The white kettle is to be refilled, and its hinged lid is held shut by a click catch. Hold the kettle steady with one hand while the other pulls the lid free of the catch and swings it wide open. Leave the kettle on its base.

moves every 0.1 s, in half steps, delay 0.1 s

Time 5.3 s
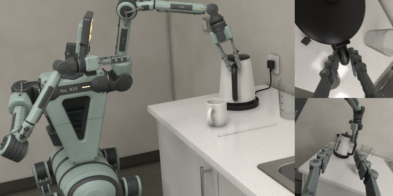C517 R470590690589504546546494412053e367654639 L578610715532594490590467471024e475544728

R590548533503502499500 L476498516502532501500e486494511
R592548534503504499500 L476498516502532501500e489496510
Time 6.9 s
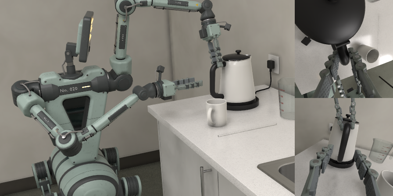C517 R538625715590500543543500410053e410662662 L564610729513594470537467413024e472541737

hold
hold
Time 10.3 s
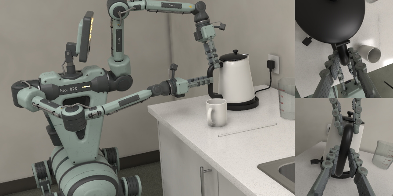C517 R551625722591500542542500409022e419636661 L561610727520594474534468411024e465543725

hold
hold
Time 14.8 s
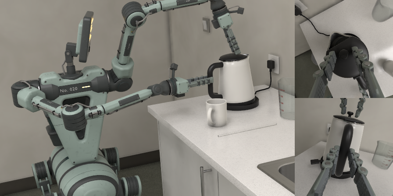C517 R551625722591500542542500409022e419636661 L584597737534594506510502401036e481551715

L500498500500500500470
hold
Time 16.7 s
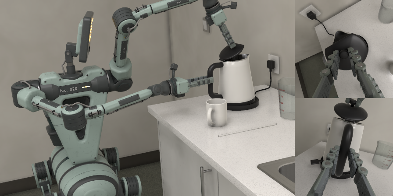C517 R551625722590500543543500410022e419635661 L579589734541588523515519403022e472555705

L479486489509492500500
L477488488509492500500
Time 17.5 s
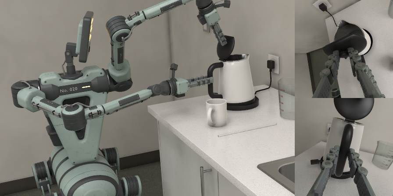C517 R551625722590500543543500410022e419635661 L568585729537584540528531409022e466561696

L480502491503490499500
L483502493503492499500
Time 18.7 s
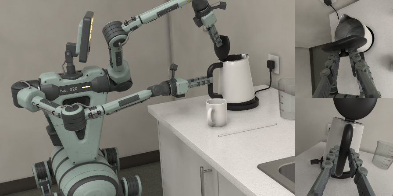C517 R551625722590500543543500410022e419636661 L564585726535582545536533413022e463566692

hold
hold
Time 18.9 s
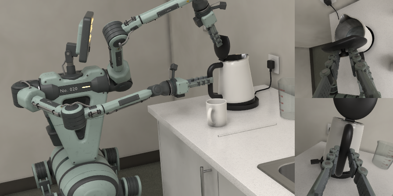C517 R551625722590500543543500410024e419635660 L564585726535582545536533413022e463566692

hold
hold
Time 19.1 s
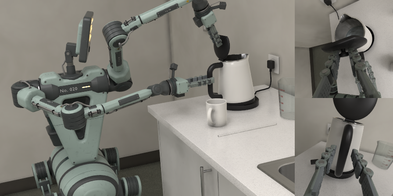C517 R551625722590500543543500410046e419634660 L563585726535582545536533413022e463566692

hold
hold
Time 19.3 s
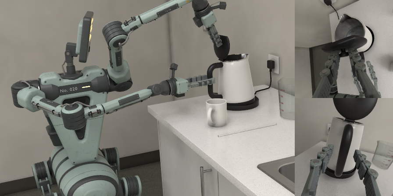C517 R551625722590500543543500410052e419634660 L563585726535582545536533413022e463566692

L504502502
L509500504498500504500
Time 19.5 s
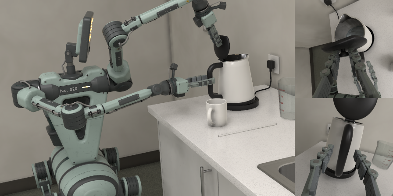C517 R551625722590500543543500410052e419634660 L564585726535582545536533413022e463566692

L513502506497500507500
L513502506
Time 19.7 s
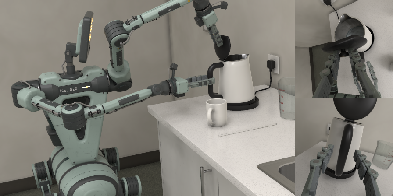C517 R551625722590500543543500410052e419634660 L565585727533583545535533412022e464565692

L507502503498500504531
hold
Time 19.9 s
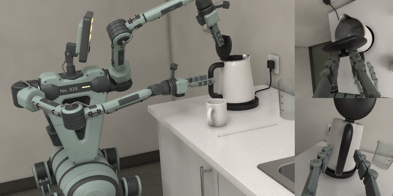C517 R551625722590500543543500410052e419634660 L566585727532584544535533412022e467564693

hold
hold
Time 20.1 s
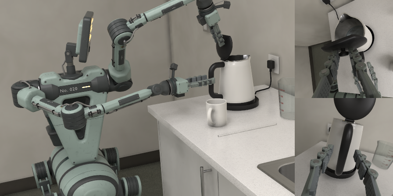C517 R551625722590500543543500410052e419635660 L566585728531584544535533412028e468564694

hold
hold
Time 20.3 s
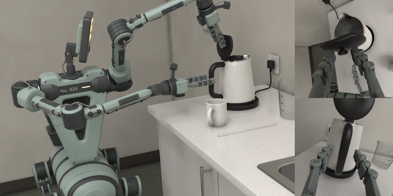C517 R551625722590500543543500410052e419635660 L566585727531584544535533412051e468564694

hold
hold
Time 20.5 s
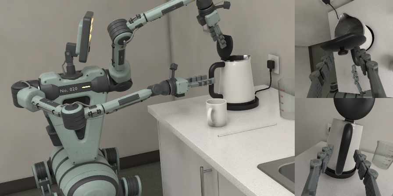C517 R551625722590500543543500410052e419634660 L566585727531584544535533412053e468564694

Le505508493
Le517528475
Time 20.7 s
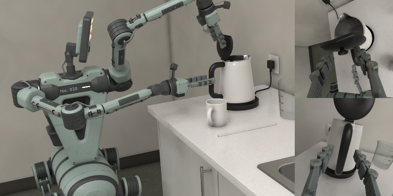C517 R551625722590500543543500410052e419634660 L566585727531584544535532412053e468564694

Le527544464
Le531550463
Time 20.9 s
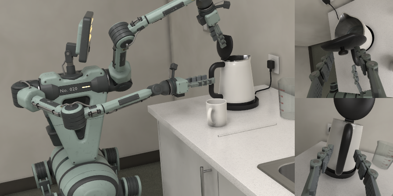C517 R551625722590500543543500410052e419634660 L566585727531584544535532412053e469567691

Le536552468
Le539554471
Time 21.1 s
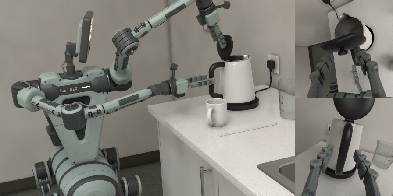C517 R551625722590500543543500410052e419635660 L566585727531584543535532412053e472572687

Le543554475
Le546552481
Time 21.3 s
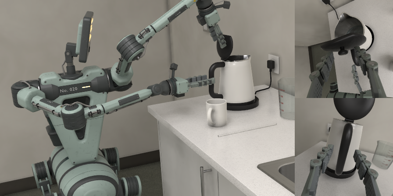C517 R551625722590500543543500410052e419635660 L566585727532584543535532412053e477579684

R483502493 L493494497496498498500e526530490
R453502477 L480480487486498496500e492490503
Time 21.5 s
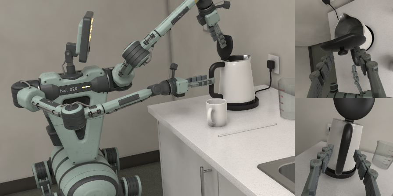C517 R551625722590500543543500410052e419635660 L566585727532584543535532412053e481585682

R426498466 L465482485477498492500
R410498461 L461504494472498490500
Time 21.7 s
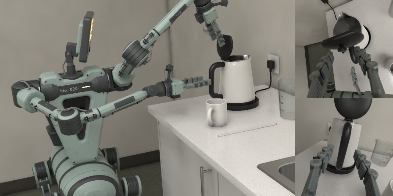C517 R544625718591500542542500409052e415638657 L563583725533586538536525410053e481584682

R405502457e413520445 L466530503470498489500
R404502456e409508448 L471544507470498489500
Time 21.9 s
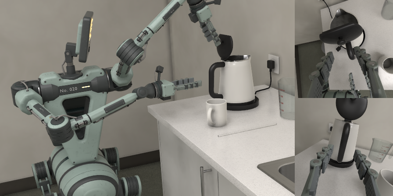C517 R534625713591500542542500409052e407643652 L559584725537589528538513408053e476582681

R404500456e405498452 L477546508470496489500e474512489
R405498459e402486455 L483544508470496489500e482510492
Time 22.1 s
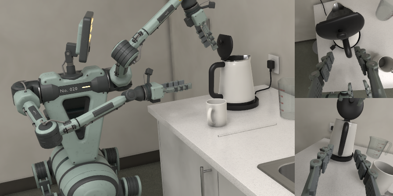C517 R523625708591500542542500409052e397645646 L556590726541590517539500408053e471583680

R405500457e398476460 L490542509470498489500
R404500456e391462464 L493534506469498491500
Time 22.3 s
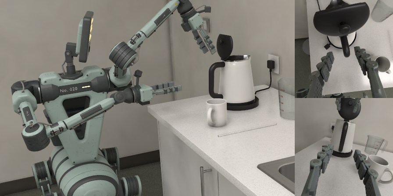C517 R513625703591500542542500409052e386645641 L555595727545589507540488409053e469584679

R414498463e400448470 L498526504473498493500
R436500472e421448481 L502518501481498494500
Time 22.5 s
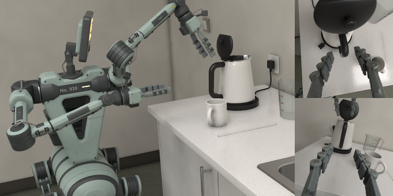C517 R502625698591500542542500409052e374642637 L554598728548588497539475411053e467583679

R460500482e452458490 L503508499489498495500
Re478476495 L502502501494500498500
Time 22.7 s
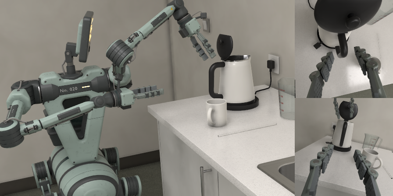C517 R496625695591500542542500409052e365638635 L554600727550586492539469413053e466582680

R498500499500500500500e496490498
R502498501
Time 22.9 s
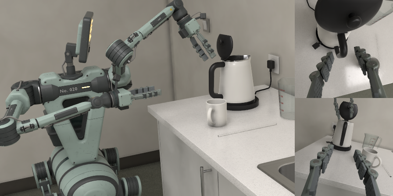C517 R495625695591500542542500409052e362635635 L554600727551585490539467414053e466582680

hold
hold
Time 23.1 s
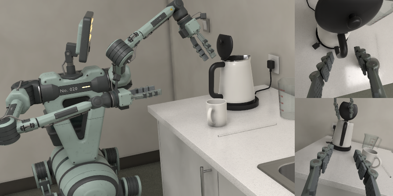C517 R495625695591500542542500409052e362635634 L554600728551586490539467414053e466582680

L512518498
L522536499
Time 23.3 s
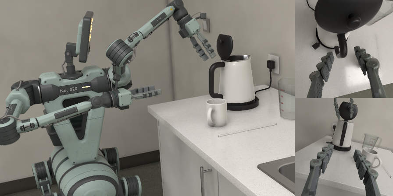C517 R495625695591500542542500409052e362635634 L555600728551586490539467414053e466582680

L527542499
L523538497
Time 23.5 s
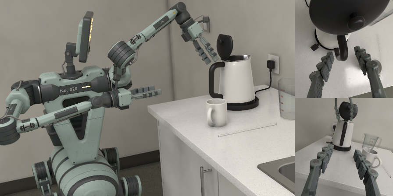C517 R495625695591500542542500409052e362635634 L558605727551586490539467414053e468583680

L517528496
L510516498
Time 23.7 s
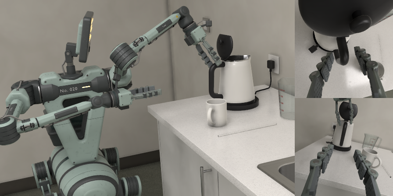C517 R495625695591500542542500409052e362635634 L560609727551586490539467414053e470585679

L504508500
hold
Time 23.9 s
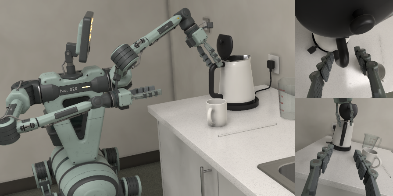C517 R495625695591500542542500409052e362635634 L561610727551586490539467414053e470586678

hold
L500500500500498500460
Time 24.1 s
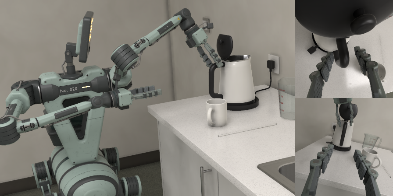C517 R495625695591500542542500409052e362635634 L561611727551586490539467414053e471586678

L500500500500498500460
L500500500500500500460
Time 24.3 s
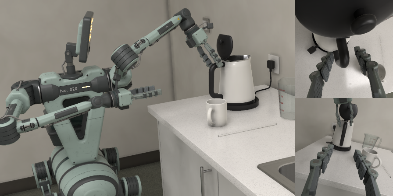C517 R495625695591500542542500409052e362635634 L561611727551586491540467414053e471586678

L500498500500500500460
L500500500500500500460
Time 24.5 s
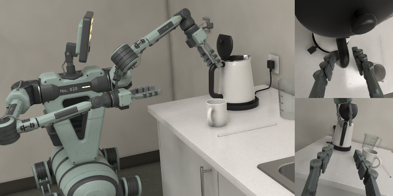C517 R495625695591500542542500409052e362635634 L561611727551586491540467414037e471586678

L500500500500500500470
hold
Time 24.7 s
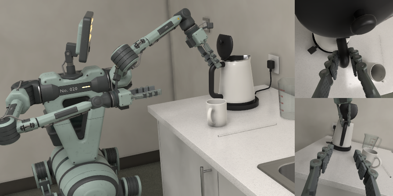C517 R495625695591500542542500409052e362635634 L561610727551586491539467414025e471586678

hold
hold
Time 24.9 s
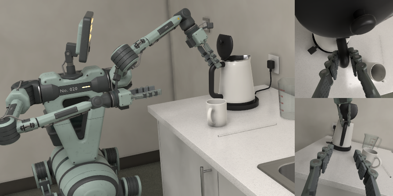C517 R495625695591500542542500409052e362635634 L561610727551586491539468414025e471586678

hold
R480516491 L504500491500488500500
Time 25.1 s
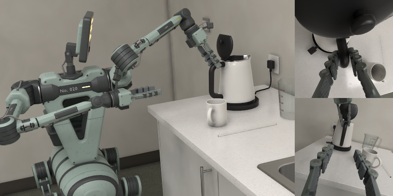C517 R495625695591500542542500409052e362635634 L561610727551586491539468414025e471586678

R461532483 L511500481500474500500
R450540474 L514500473499466502500
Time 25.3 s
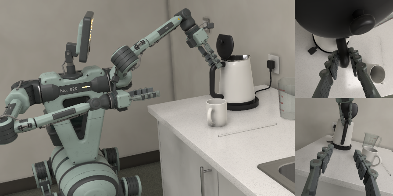C517 R492628694591500542542500409052e360634634 L562610726551586494544468416024e470588678

R446544474 L515500471497464501500
R443548475 L518500473498464499500
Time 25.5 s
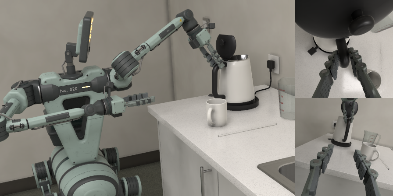C517 R486632691591500542542500409052e353632634 L564610723551586501555468423024e471592676

R443548475 L520500474498462499500
R443548475 L521500476498462499500
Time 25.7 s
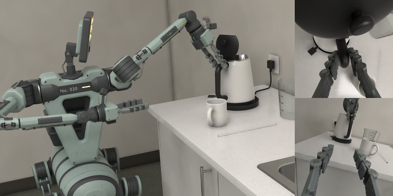C517 R480638688591500542542500409052e346627634 L566610720551586508565468431024e471597674

R445546476 L522500479498462499500
R454536480 L524500480498462499500
